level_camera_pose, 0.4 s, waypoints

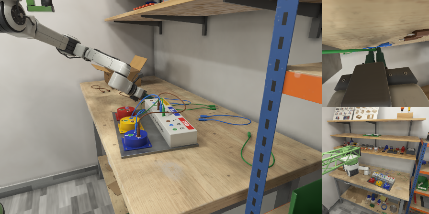R -64 355 1148, 67 54 52, -61 0 79, 11. Base. Camera 387, 0 33 94, 100 1 0
R484589537567554552439500579011 B500500500

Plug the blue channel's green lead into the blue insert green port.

R476577525543571557420500560000
